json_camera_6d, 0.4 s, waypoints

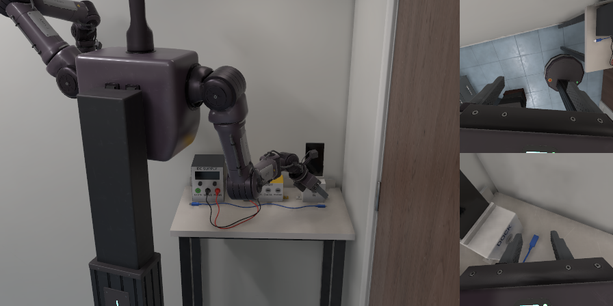R 335 145 1874, 65 54 53, 44 31 -85, 49. L -506 -232 1826, 2 94 35, 94 11 -34, 110. Base. Camera 874, -1 -94 -35
{"right": {"position": [0.335, 0.145, 1.874], "rotation": [0.623, -0.781, 0.037, 0.436, 0.308, -0.845], "gripper": 0.049}, "left": {"position": [-0.506, -0.232, 1.826], "rotation": [0.354, -0.334, 0.874, 0.935, 0.110, -0.337], "gripper": 0.110}, "base": [0.000, 0.000, 0.000]}

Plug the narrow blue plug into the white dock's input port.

{"right": {"position": [0.348, 0.194, 1.899], "rotation": [0.627, -0.778, 0.030, 0.424, 0.309, -0.852], "gripper": 0.049}, "left": {"position": [-0.506, -0.232, 1.826], "rotation": [0.354, -0.333, 0.874, 0.935, 0.110, -0.337], "gripper": 0.110}, "base": [0.000, 0.000, 0.000]}
